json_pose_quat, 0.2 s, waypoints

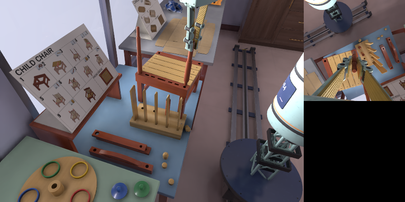R 562 34 444, -1 0 -100, 55 83 0, 18. Base. Camera 479 778 819, 24 -68 -70, -94 -33 0
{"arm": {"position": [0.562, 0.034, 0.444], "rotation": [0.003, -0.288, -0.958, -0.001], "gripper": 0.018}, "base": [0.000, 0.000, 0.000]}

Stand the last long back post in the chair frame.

{"arm": {"position": [0.564, 0.035, 0.431], "rotation": [0.002, -0.283, -0.959, 0.000], "gripper": 0.009}}
